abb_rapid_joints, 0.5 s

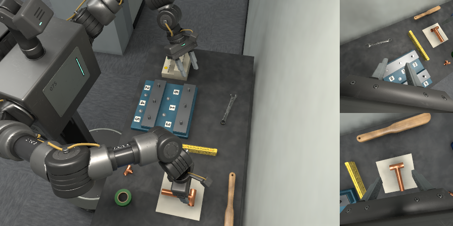R joints 115 13 -122 76 -64 21 -35, 654 -164 125, 18 3 -98, 17 -99 0, 81. L joints 130 48 -106 127 -64 5 -38, 512 231 234, 46 -27 -85, -51 -86 0, 47. Torso joints 668. Base. Camera 746 -449 1083, -23 48 -85, 93 38 -4
T_ROB_R: MoveAbsJ [115.1,13.1,-121.9,76.2,-63.9,21.1,-35.3], vmax, fine, tool0;
T_ROB_R: g_MoveTo 80.8;
T_ROB_L: MoveAbsJ [130.0,48.2,-106.3,127.0,-64.1,4.7,-37.8], vmax, fine, tool0;
T_ROB_L: g_MoveTo 47.1;
Set_torso [668.0];
Set_base [0.0,0.0,0.0];

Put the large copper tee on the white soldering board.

T_ROB_R: MoveAbsJ [119.8,13.9,-120.3,77.9,-67.5,24.5,-35.4], vmax, fine, tool0;
T_ROB_L: MoveAbsJ [129.9,48.2,-106.4,126.9,-64.1,4.7,-37.9], vmax, fine, tool0;
Set_base [-0.1,0.0,0.0];
